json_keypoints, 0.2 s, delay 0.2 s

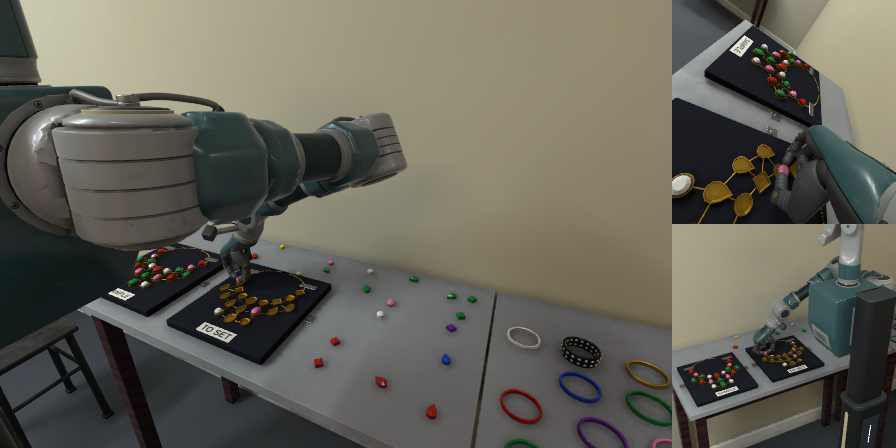R 434 126 29, -5 -13 -99, 26 96 -14, 5, tips 18 32 107, 18 59 108, 7 45 63, -10 43 56, -22 42 51. Base. Camera -107 -435 491, 82 43 -39, 45 -89 -3
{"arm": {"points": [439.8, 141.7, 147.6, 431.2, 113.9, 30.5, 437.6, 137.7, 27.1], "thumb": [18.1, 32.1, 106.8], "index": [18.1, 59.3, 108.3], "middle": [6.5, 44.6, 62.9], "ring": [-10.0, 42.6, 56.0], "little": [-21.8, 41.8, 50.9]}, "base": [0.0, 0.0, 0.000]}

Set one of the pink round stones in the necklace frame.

{"arm": {"points": [439.7, 141.3, 144.1, 431.8, 115.9, 26.7, 437.0, 135.0, 23.9], "thumb": [18.1, 35.1, 104.8], "index": [19.1, 55.3, 106.3], "middle": [6.5, 44.6, 62.8], "ring": [-10.5, 42.1, 56.6], "little": [-21.4, 41.8, 50.8]}, "base": [0.0, -0.1, 0.000]}
